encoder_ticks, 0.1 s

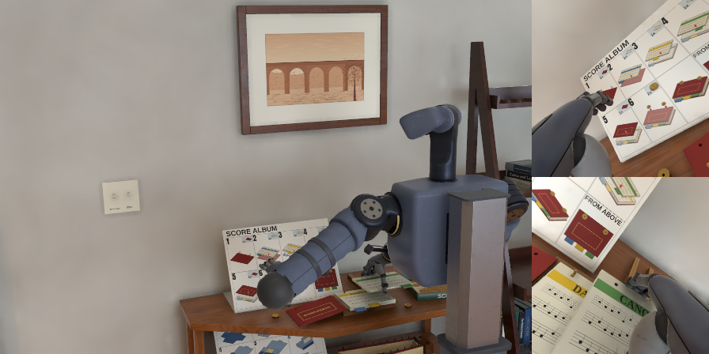R joints 39 21 -73 116 6 -92 75, 443 4 82, 4 6 -100, 100 3 4, 96, tips 16 -26 115, 22 114 119, 4 113 122, -12 114 118, -28 108 100. L joints -42 61 6 132 -24 -40 82, 428 367 131, 52 6 -85, -84 -10 -53, 96, tips 15 32 111, 22 -125 111, 4 -126 113, -13 -126 109, -30 -122 88. Torso joints 729. Base. Camera -1315 901 886, 94 -27 -20, -28 -96 -3
2487,2285,1222,3367,2120,1001,2905,96,16,-26,115,22,114,119,4,113,122,-12,114,118,-28,108,100,1571,2737,2117,3548,1777,1596,2984,96,15,32,111,22,-125,111,4,-126,113,-13,-126,109,-30,-122,88,729,0,0,2048

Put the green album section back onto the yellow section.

2488,2250,1213,3342,2106,993,2907,96,14,-24,116,21,107,122,5,106,124,-12,108,120,-28,108,100,1569,2737,2119,3547,1777,1598,2985,96,16,32,112,22,-124,111,4,-125,112,-13,-126,109,-29,-122,88,729,0,0,2048
